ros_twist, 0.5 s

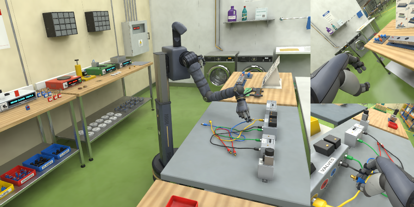R 273 -716 78, 28 -25 -93, -66 -75 0, 10, tips 15 32 124, 24 57 125, 7 58 125, -10 43 56, -22 42 51. L 489 408 244, 32 14 -94, -81 -47 -35, 33, tips 15 -23 124, 23 -71 125, 6 -70 126, -10 -40 66, -21 -39 59. Base. Camera -712 -2030 778, 24 91 -33, 96 -28 -8

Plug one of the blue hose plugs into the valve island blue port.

right_twist: {linear: {x: 0.042, y: -0.042, z: -0.036}, angular: {x: 0.37, y: 0.38, z: -0.06}}
right_gripper: {position: 0.000}
right_thumb: {thumb_x: 0.000, thumb_y: 0.000, thumb_z: 0.000}
right_index: {index_x: 0.000, index_y: 0.000, index_z: 0.000}
right_middle: {middle_x: 0.000, middle_y: 0.000, middle_z: 0.000}
right_ring: {ring_x: 0.000, ring_y: 0.000, ring_z: 0.000}
right_little: {little_x: 0.000, little_y: 0.000, little_z: 0.000}
left_twist: {linear: {x: 0.000, y: 0.000, z: 0.000}, angular: {x: 0.00, y: 0.00, z: 0.00}}
left_gripper: {position: 0.032}
left_thumb: {thumb_x: 0.000, thumb_y: 0.000, thumb_z: 0.000}
left_index: {index_x: 0.000, index_y: 0.000, index_z: 0.000}
left_middle: {middle_x: 0.000, middle_y: 0.000, middle_z: 0.000}
left_ring: {ring_x: 0.000, ring_y: 0.000, ring_z: 0.000}
left_little: {little_x: 0.000, little_y: 0.000, little_z: 0.000}
cmd_vel: {linear: {x: 0.000, y: 0.000}, angular: {z: 0.000}}
